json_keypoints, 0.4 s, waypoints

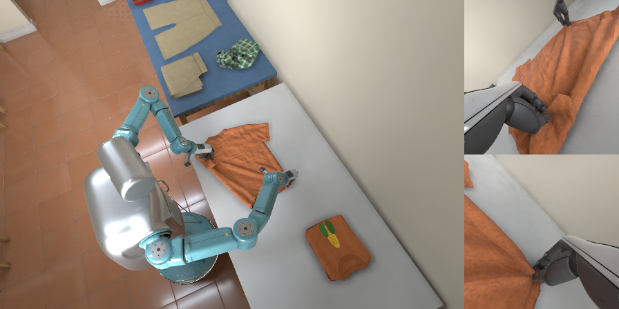R 696 -142 817, 0 0 -100, 100 5 0, 0, tips 14 40 125, 22 49 125, 7 52 126. L 403 185 824, -3 0 -100, -100 6 3, 0, tips 18 -45 121, 21 -60 125, 4 -55 123. Base. Camera 347 -535 2118, 12 46 -88, 87 -47 -12
{"right": {"points": [695.7, -142.8, 937.1, 685.8, -142.9, 817.1, 705.7, -141.8, 817.1], "thumb": [13.8, 39.5, 125.1], "index": [22.0, 49.4, 125.4], "middle": [6.9, 52.1, 126.3]}, "left": {"points": [407.0, 185.0, 944.4, 393.0, 185.8, 824.8, 413.0, 184.6, 824.1], "thumb": [18.2, -45.2, 120.9], "index": [21.1, -59.7, 124.9], "middle": [3.9, -54.7, 122.8]}, "base": [0.0, 0.0, 0.000]}

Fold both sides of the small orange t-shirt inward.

{"right": {"points": [695.8, -142.9, 936.6, 685.9, -143.0, 816.6, 705.8, -142.0, 816.6], "thumb": [20.4, 79.9, 102.7], "index": [17.1, 22.7, 110.6], "middle": [4.8, 37.7, 118.1]}, "left": {"points": [410.1, 185.2, 962.4, 396.5, 185.9, 842.7, 416.5, 184.8, 842.1], "thumb": [20.2, -71.7, 105.8], "index": [19.6, -35.5, 113.6], "middle": [4.9, -46.7, 119.8]}}
